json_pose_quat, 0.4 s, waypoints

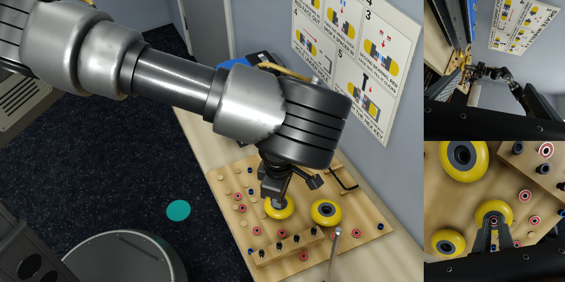R 293 -519 789, 0 0 -100, -99 -12 0, 13. L 415 -47 944, 12 -99 0, 0 0 100, 110. Camera -185 -747 1605, 52 43 -74, 51 -85 -13
{"right": {"position": [0.293, -0.519, 0.789], "rotation": [0.001, -0.749, 0.663, 0.001], "gripper": 0.013}, "left": {"position": [0.415, -0.047, 0.944], "rotation": [0.707, 0.704, 0.042, 0.043], "gripper": 0.110}}

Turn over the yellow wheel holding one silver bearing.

{"right": {"position": [0.294, -0.519, 0.784]}}
